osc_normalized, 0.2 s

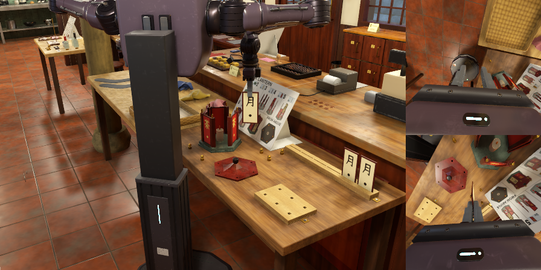R 348 -237 306, 0 -1 -100, 100 4 0, 2. L 413 348 402, 0 -1 -100, 78 -63 0, 36. Base. Camera -1203 -502 826, 87 27 -41, 28 -96 -4

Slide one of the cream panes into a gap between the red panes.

[0.063, 0.266, 0.093, 0.009, -0.001, 0.151, 1.00, 0.000, 0.000, 0.000, 0.000, 0.000, 0.000, 0.35, 0.000, 0.000, 0.000]
